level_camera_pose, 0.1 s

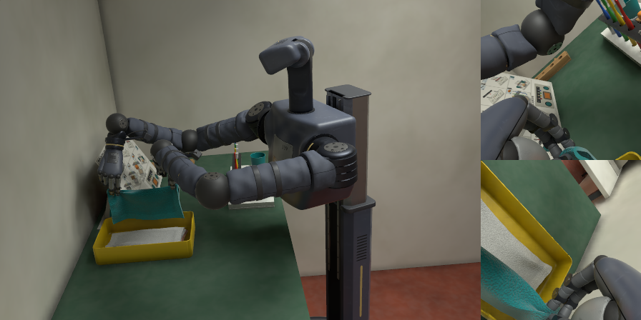R -472 726 1567, -22 96 16, 4 18 -98, 0, tips 17 41 124, 24 57 126, 6 54 124, -10 43 56, -22 41 51. L -280 726 1578, -8 98 17, 6 17 -98, 0, tips 15 -42 123, 24 -57 126, 5 -56 125, -10 -43 56, -22 -42 51. Base. Camera 906, -3 38 92, 100 7 0
R382681642478596516504518402000t500500500i500500500m500500500r500500500l500500500 L430681645492598517506517402000t500500500i500500500m500500500r500500500l500500500 B500500500

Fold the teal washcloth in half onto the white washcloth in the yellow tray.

Rt501519492i498489496m499492496l501499501 L430681644492598517506517402000t502484494i498510496m500510495l501501501
